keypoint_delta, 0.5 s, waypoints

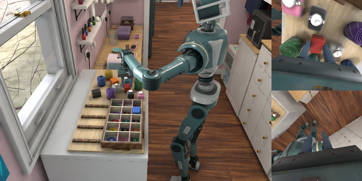R 314 418 1686, -1 100 0, 47 0 88, 30. L -54 785 1212, 0 100 0, -100 0 -8, 40. Base. Camera 843, 0 56 83, 100 0 0

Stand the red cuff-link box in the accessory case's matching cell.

R500500500 L501475499505500501495500500 B500500500
